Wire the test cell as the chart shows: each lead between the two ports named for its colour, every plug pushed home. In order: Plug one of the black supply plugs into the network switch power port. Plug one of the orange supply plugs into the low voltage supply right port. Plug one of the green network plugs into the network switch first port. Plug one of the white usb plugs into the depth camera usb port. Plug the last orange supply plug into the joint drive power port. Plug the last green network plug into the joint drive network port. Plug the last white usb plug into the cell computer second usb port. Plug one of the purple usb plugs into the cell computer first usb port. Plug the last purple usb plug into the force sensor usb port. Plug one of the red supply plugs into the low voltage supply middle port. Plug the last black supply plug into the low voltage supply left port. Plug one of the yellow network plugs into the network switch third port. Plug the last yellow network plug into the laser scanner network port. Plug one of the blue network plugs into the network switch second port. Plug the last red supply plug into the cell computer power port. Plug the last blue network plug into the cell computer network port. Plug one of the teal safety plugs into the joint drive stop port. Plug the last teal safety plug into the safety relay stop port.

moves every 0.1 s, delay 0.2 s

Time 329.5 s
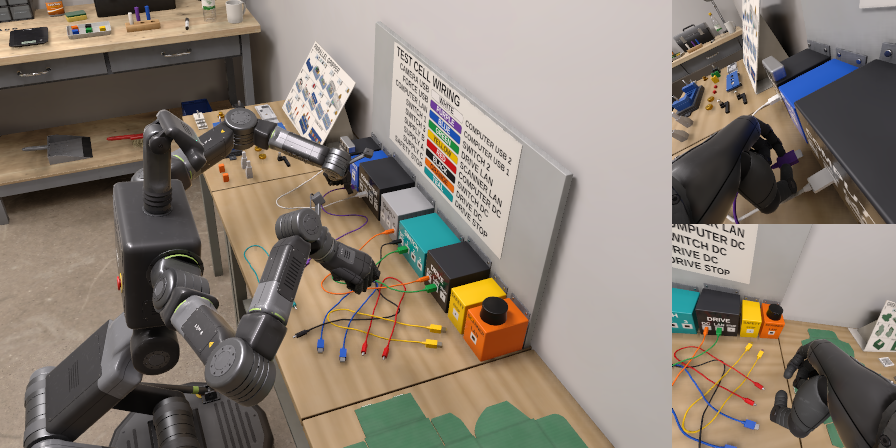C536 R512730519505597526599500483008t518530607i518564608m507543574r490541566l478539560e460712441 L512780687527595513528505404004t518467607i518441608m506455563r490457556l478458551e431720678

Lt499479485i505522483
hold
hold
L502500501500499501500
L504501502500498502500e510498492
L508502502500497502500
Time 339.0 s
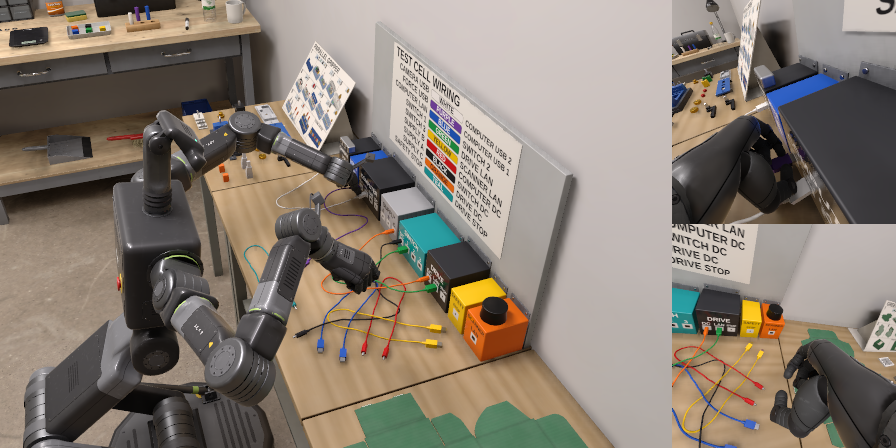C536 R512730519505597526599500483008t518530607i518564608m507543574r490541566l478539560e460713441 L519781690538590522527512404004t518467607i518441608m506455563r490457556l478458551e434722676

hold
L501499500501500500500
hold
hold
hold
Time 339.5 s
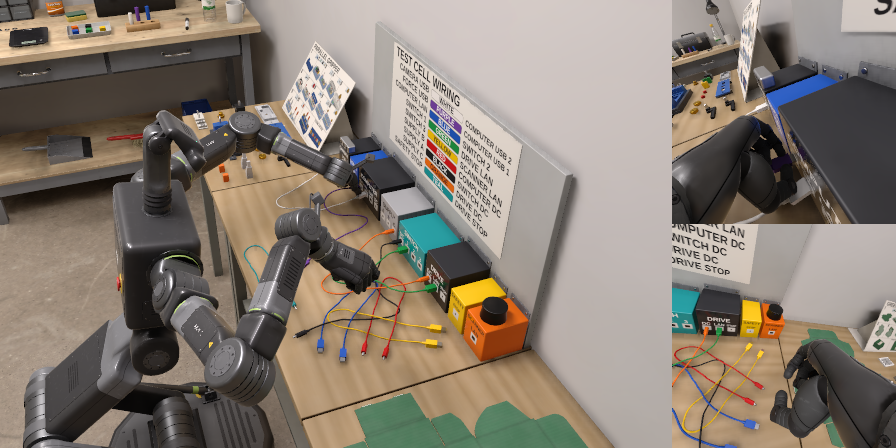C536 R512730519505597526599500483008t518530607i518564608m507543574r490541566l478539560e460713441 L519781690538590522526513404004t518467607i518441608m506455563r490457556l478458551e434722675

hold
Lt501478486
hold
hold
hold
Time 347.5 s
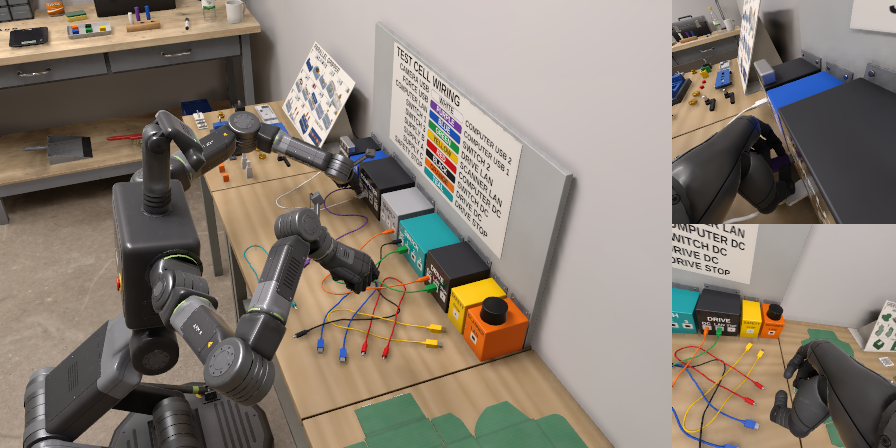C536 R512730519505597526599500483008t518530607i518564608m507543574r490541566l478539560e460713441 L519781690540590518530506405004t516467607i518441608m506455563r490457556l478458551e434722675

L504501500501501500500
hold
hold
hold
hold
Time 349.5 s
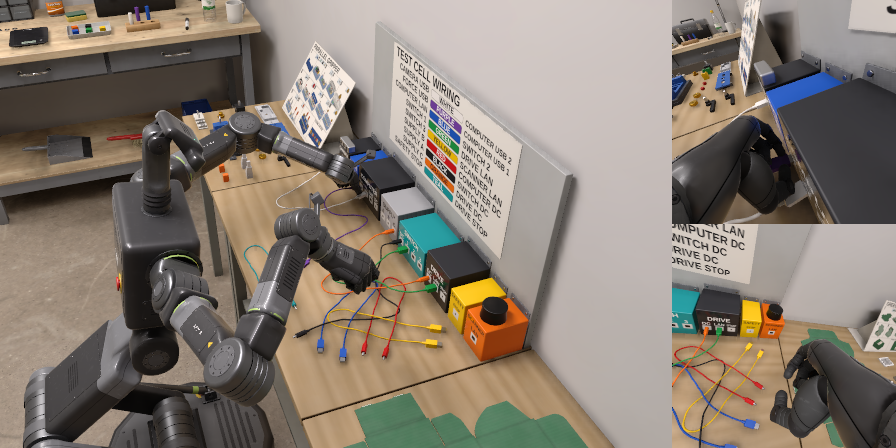C536 R512730519505597526599500483008t518530607i518564608m507543574r490541566l478539560e460713441 L520782690540590519530507405004t516467607i518440608m506455563r490457556l478458551e434722675

hold
hold
hold
hold
hold
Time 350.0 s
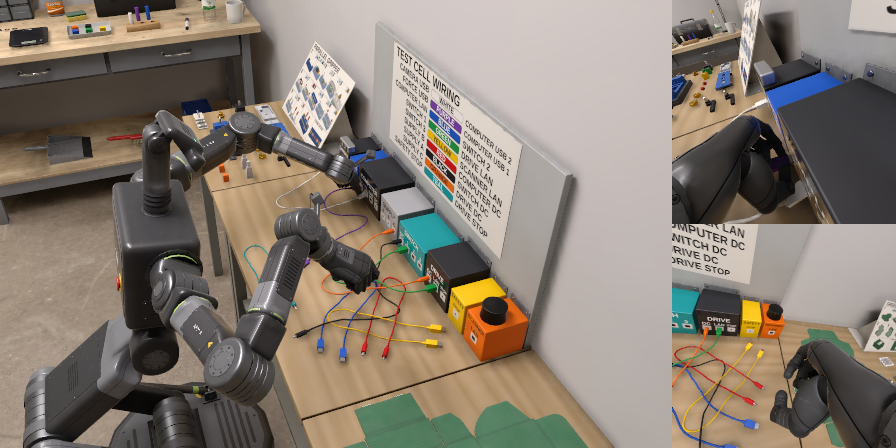C536 R512730519505597526599500483008t518530607i518564608m507543574r490541566l478539560e460713441 L520782690540590519530507405004t516467607i518440608m506455563r490457556l478458551e434722675

hold
hold
hold
hold
hold
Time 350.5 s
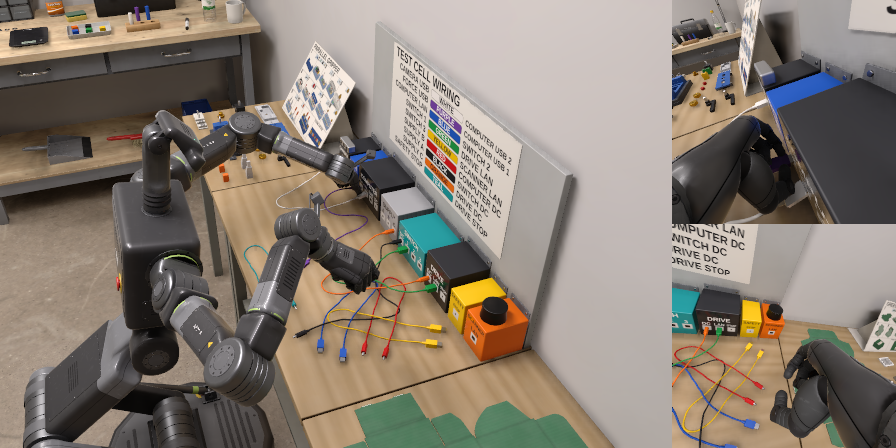C536 R512730519505597526599500483008t518530607i518564608m507543574r490541566l478539560e460713441 L520781690540590519530507405004t516467607i518440608m506455563r490457556l478458551e434722675

hold
L502501499t503481487i505521486l500500499
L501500500t502483489i504519488
L500500500t502485490i504517489
L499499500t501489494i502513493
Lt500496498i501505498
Lt500501500i500499500
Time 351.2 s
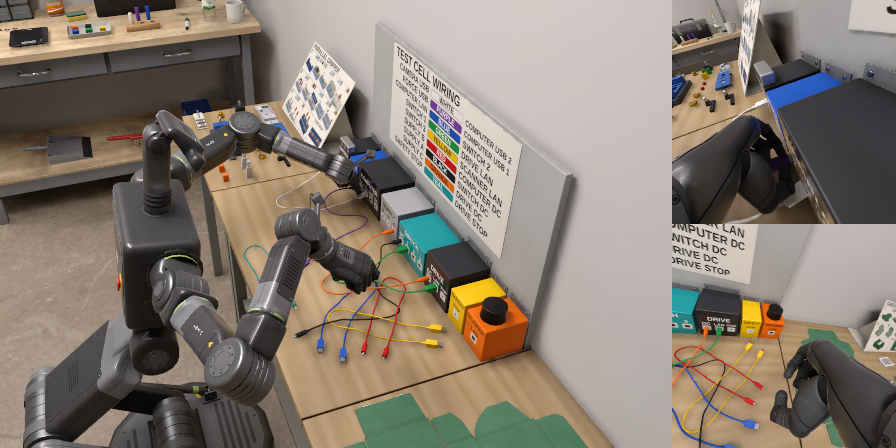C536 R512730519505597526598500483008t518530607i518564608m507543574r490541566l478539560e460713441 L520781690540590518530506405004t516467607i518441608m506455563r490457556l478458550e434722676

Lt500501500
Lt500502500i500498500
Lt500503501i500498500
Lt500506501i499495499m500500502r500501501l500500501
Lt501506501m500501506r500501502l501503503
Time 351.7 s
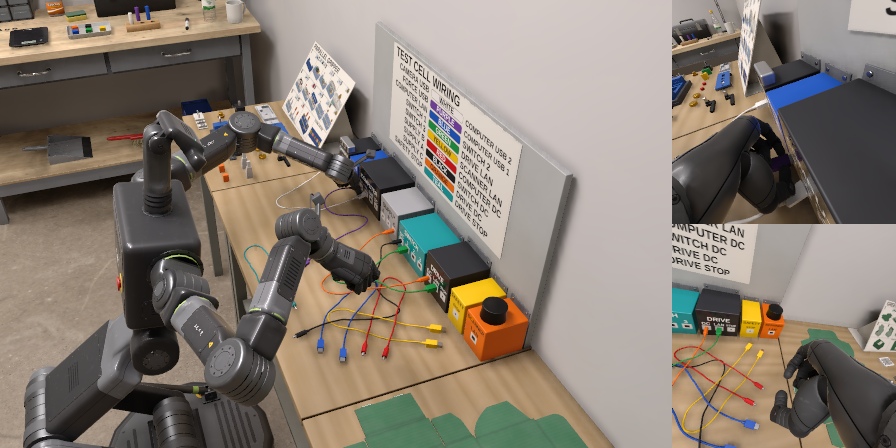C536 R512730518505597526598500483008t518530607i518564608m507543574r490541566l478539560e460713441 L520781690540590518530506405006t516468606i518438609m506455563r490457556l478458550e434722676

Li500498499r500502506l501502505
Lt502504500m500500506r500501504l501501503
Lm500500506r500501507l500499504
L498501500499499501500l501500504
L496501499498498503500m500500503r500501504
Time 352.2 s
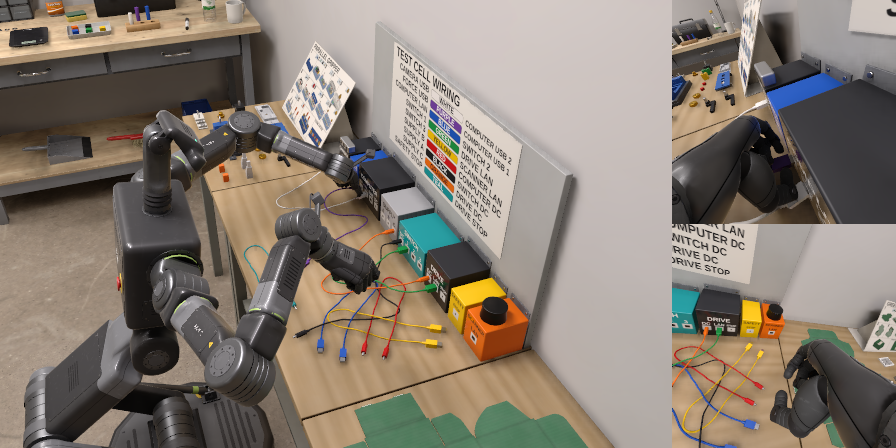C536 R512730519505597526599500483008t518530607i518564608m507543574r490541566l478539560e460713441 L519781690540590518529506405012t517472606i518435608m506456570r490459561l478461555e434722676

L492502497496497505500l501501502
L488503495495497506500r500500501l500500501
L487503495494497506500m500500501l500500501
L487502496495497505500
L490501497497498504500t499500500
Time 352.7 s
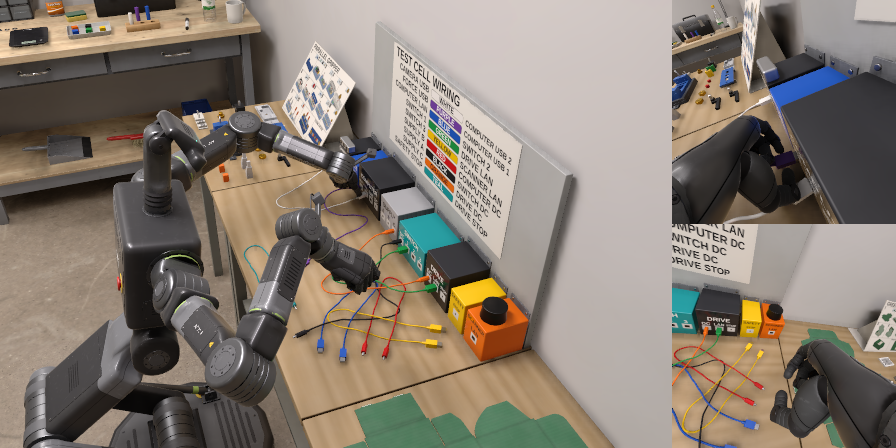C536 R512730518505597526599500483008t518530607i518564608m507543574r490541566l478539560e460713441 L516782688533593514533503406013t519474606i518435608m506456574r490460566l479461559e434722676

L493500498t499499500
hold
Lt499498500
Lt499498500
Lt500495500i501505500
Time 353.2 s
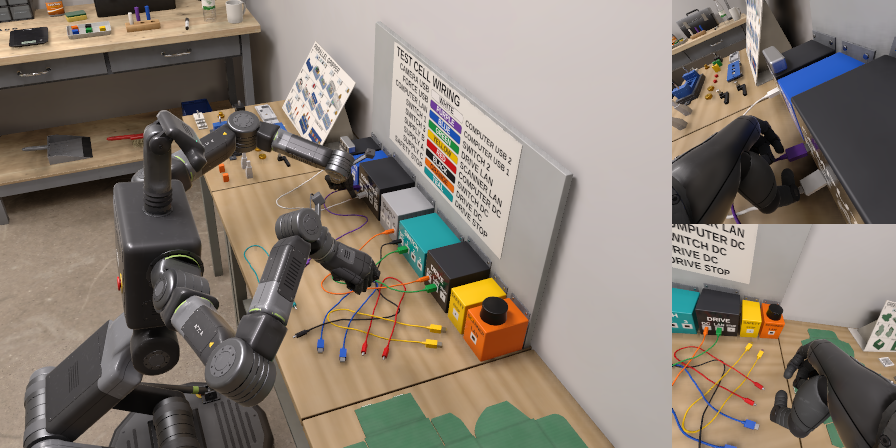C536 R512730518505597526599500483008t518530607i518564608m507543574r490541566l478539560e460713441 L513783687529595511535501406013t518473606i518435608m506456574r490459566l478461559e433722676

Lt500495500i500505500
Li500505500
Lt500497500i500505500
Li501505500
Lt500498500i501505500
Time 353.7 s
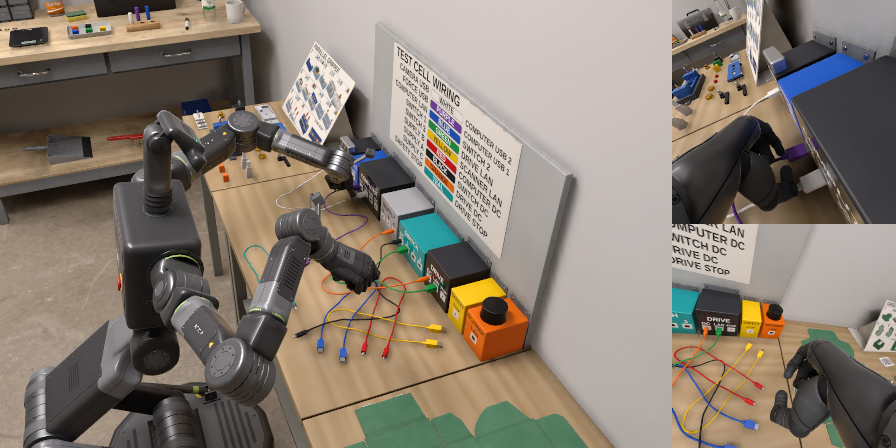C536 R512730518505597526599500483008t518530607i518564608m507543574r490541566l478539560e460713441 L513783687529595511535501406005t518468607i518440608m507456574r490459566l478461559e433722676

Lt500497500i500503500
Lt500496500i500499500
hold
Lt500496500
hold
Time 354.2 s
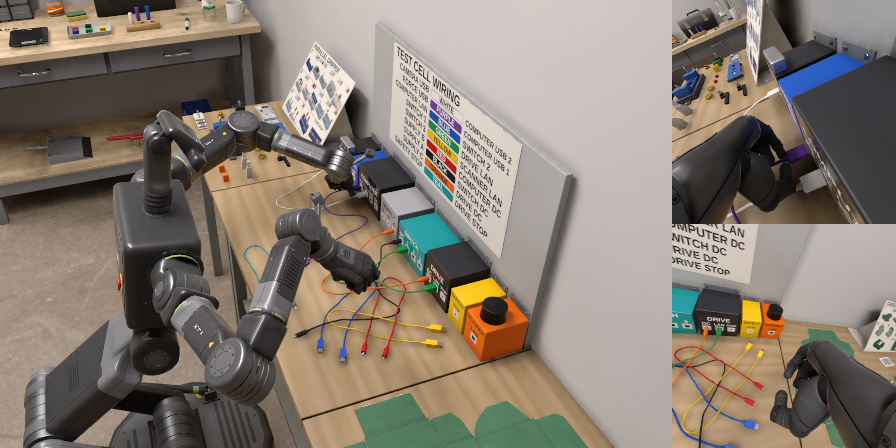C536 R512730519505597526599500483008t518530607i518564608m507543574r490541566l478539560e460713441 L513783687529595511535501406000t518464607i519443608m507456574r490459566l478461559e433722676

Lt500497499
Lt500499498i500503499
Lt501495496i501507497m500500497r500500497l501500498
Lt501496497i501506497
Lm500500497r500500497l501500497
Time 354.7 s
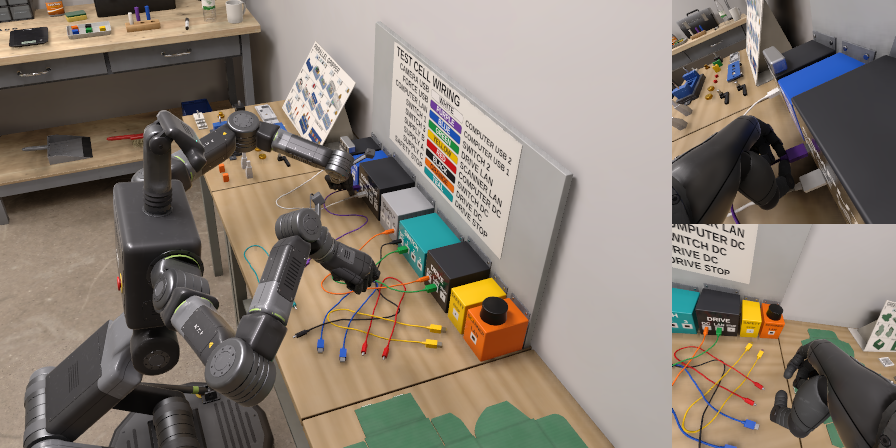C536 R512730519505597526599500483008t518530607i518564608m507543574r490541566l478539560e460713441 L513783687529595511535501406000t517462606i519443608m507456574r490459566l478461559e433722676

Lm500500497r500500497l501500497
L501499501t500495498m500500497
L503499501m500500497r500500497l500500498
L506499502i501505498m500500497r500500497l500500498
L508499502t501494497i501506497m500500497l500500498
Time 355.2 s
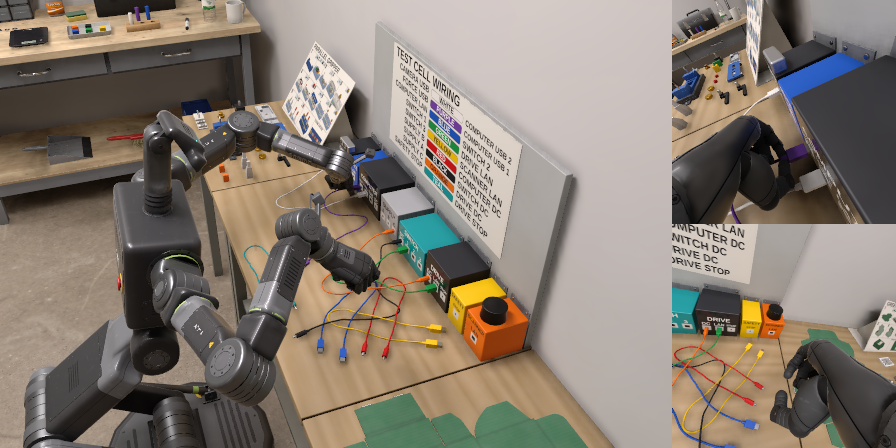C536 R512730519505597526599500483008t518530607i518564608m507543574r490541566l478539560e460713441 L513783687529595511535501406000t517461605i519445607m507456569r490460561l479461555e433722676

L509499502t502493496i501508496m500500497r500499497l500499498
L509499502t502492496i501509496m500500497
L509500502t503491496i502510495m500500497r500499498l500499499
L507500502m500499498r500499498l500499499
hold
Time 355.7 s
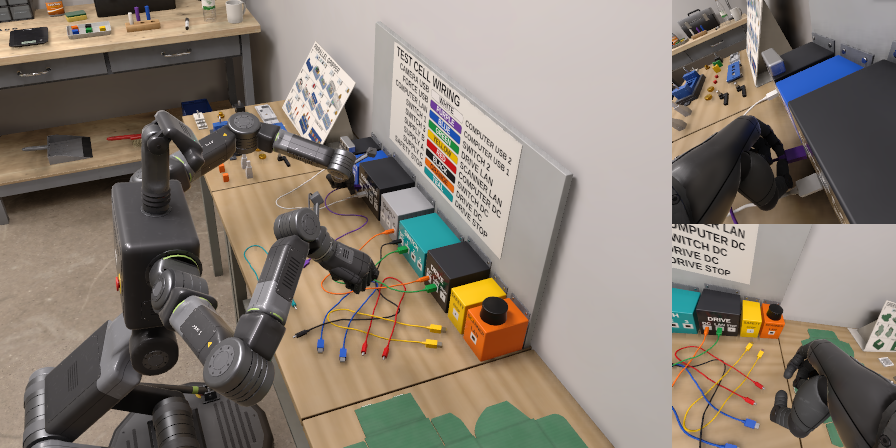C536 R511730519505597526599500483008t518530607i518564608m507543574r490541566l478539560e460713441 L515783688529595512535501406000t516460605i519444607m507456565r490459558l478460552e435722675

Lt503491495r500499499l500499499
hold
hold
L505499502
L504499501
L502499501500500500500
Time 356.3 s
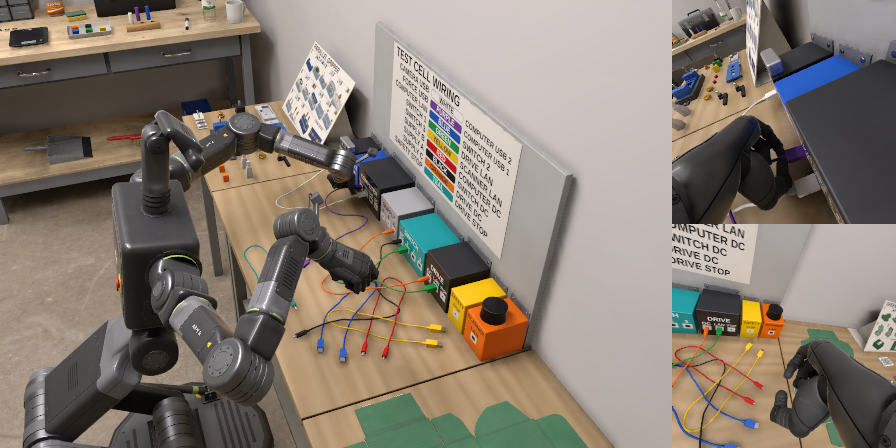C536 R511730518505597526599500483008t518530607i518564608m507543574r490541566l478539560e460713441 L515783688529595512535501406000t516459604i519444607m507455563r490458556l478458551e435723675

L501499501r499499500
Lt502496498i501505497m500500502r500500501l500501501
Lt502505501i500496500m500500506r500502506l500501503
Lt501511503i499490501m500501510l501503506
Lt501512502i498489501r500501508l501502507
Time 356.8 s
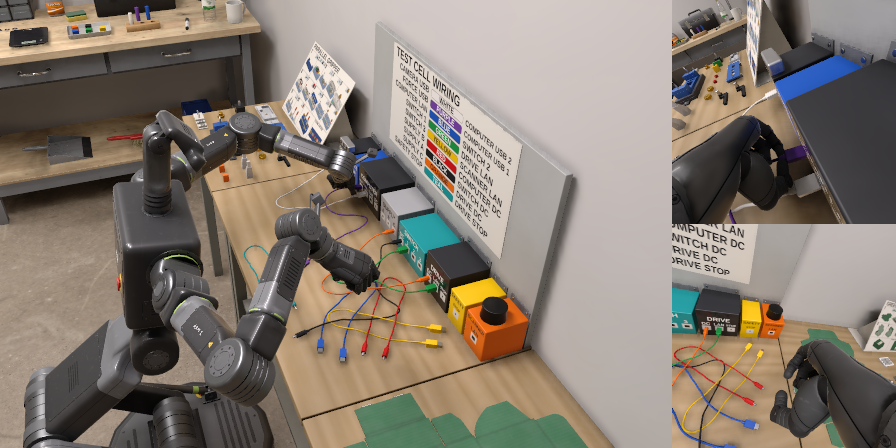C536 R512730518505597526598500483008t518530607i518564608m507543574r490541566l478539560e460713441 L515783688529595512536501407000t516461605i519444607m507455565r490458558l478459552e435722675

Lt501512503i498491501m499500505l501501505
Lt501509501i499497500m499500502r500500502
Lt501506500m500500501r500500501l500500501
L499499499i500502500l500500501
L498497499t501502500e500495499
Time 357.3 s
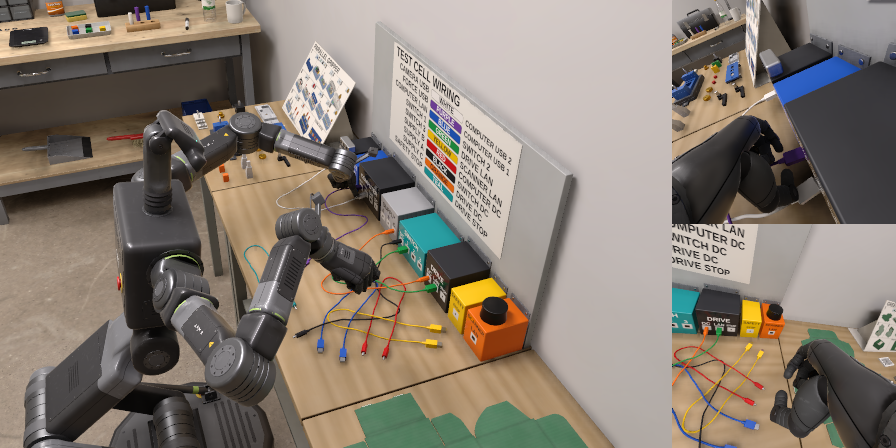C536 R512730519505597526599500483008t518530607i518564608m507543574r490541566l478539560e460713441 L515782688529595512535501406015t517475607i517432608m506456574r490460565l479461559e435722675

L496493499t501501500i500501500
L492487498t501500500
L487482497t500497500
L480480494
L474480491t499497500
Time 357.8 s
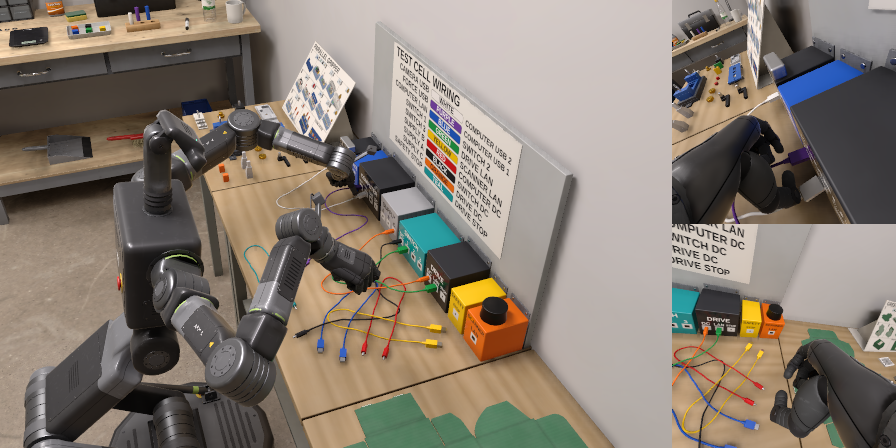C536 R512730518505597526599500483008t518530607i518564608m507543574r490541566l478539560e460712441 L513778687529595512535501406015t518475606i517434608m506456574r490460566l478461560e432719677

L469480489
L469481489499500500500t500499500e478489513
L474485491e483490509
L481489494e488493506
L490493497
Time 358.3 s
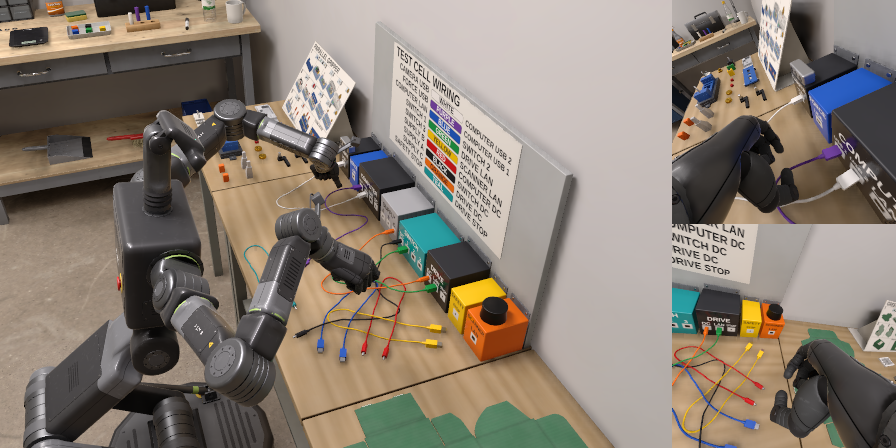C536 R512730519505597526599500483008t518530607i518564608m507543574r490541566l478539560e460713441 L499770682529595511535500406012t517472606i517434608m506456574r490460566l478461560e423714683

hold
L499499500
hold
hold
L498499498500503500500t500501500i500499500
L498500494500507500500
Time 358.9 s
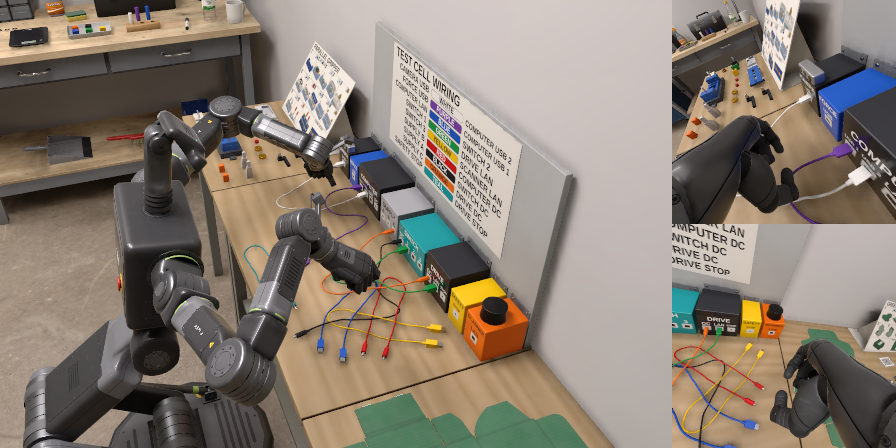C536 R512730519505597526599500483008t518530607i518564608m507543574r490541566l478539560e460713441 L497768681529595511535500406012t518472606i517434608m506456574r490460566l478461560e421713683

L498500489500513501500
L497501486499518501500
L496501484499520502500
L496501483500520502500
L496501483500520502500e489498505
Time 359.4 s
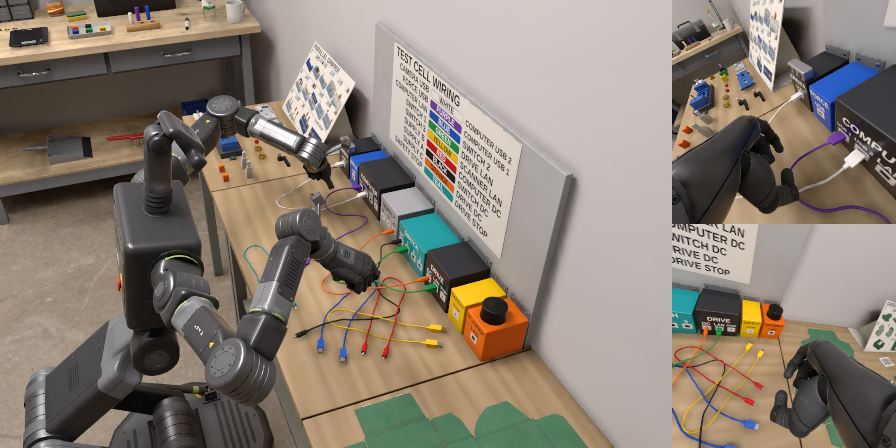C536 R512730519505597526599500483008t518530607i518564608m507543574r490541566l478539560e460713441 L496769677529595505517500401013t517473606i517433608m506456574r490460566l478461560e417713686

L497502483500520501500e489499505
L497502484500520501500e489500505
L497502483500521501500e489501505
L497501483500521502500e489500505
L496501483500520502500e489501505
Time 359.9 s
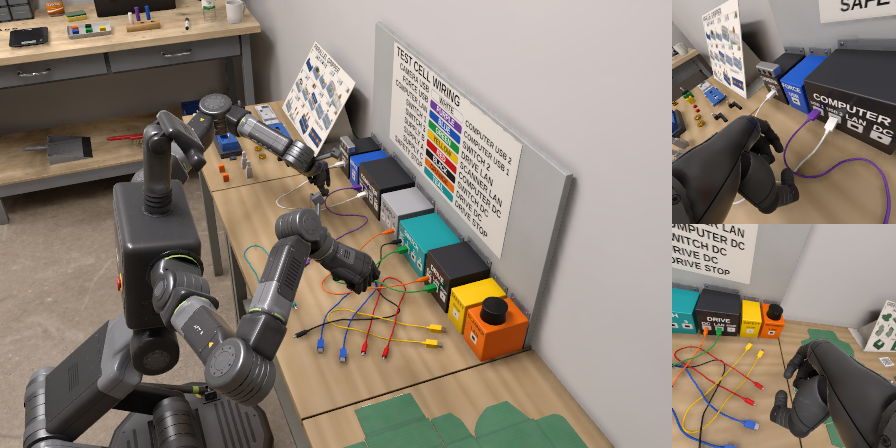C536 R512730519505597526599500483008t518530607i518564608m507543574r490541566l478539560e460713441 L495770668527596496483501402013t517473606i517433608m506456574r490460566l478461560e412713688

L496501483500520502500e491503504
L497501483500520501500e491503504
L497502483501520501500e490502505
L497501483501520501500e491501504
L497500483501521501500e492501503
